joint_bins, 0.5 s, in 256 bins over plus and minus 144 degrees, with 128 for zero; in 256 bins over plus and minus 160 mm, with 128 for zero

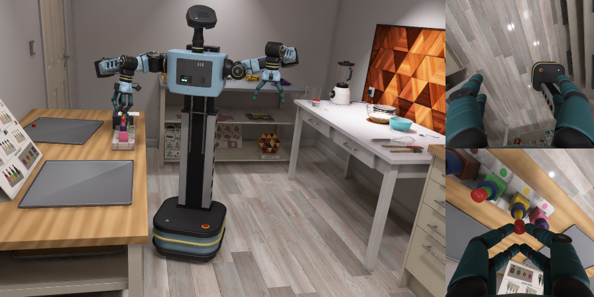R joints 73 58 -64 113 74 -103 -7, 477 -265 1015, 17 -11 -98, 55 83 0, 13, tips 18 -15 130, 19 14 130, -19 7 128, -19 -7 127. L joints 1 108 15 106 111 -99 110, 388 420 1123, 0 0 -100, 0 -100 0, 112, tips 19 66 131, 19 -66 131, -19 -66 131, -19 66 131. Torso joints 707. Base. Camera 2159 450 1482, -94 -12 -33, -15 99 7

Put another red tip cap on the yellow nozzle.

128 128 128 128 128 128 128 0 128 128 128 128 128 128 128 128 128 128 128 128 128 128 128 128 128 128 128 255 128 128 128 128 128 128 128 128 128 128 128 128 128 128 128 128
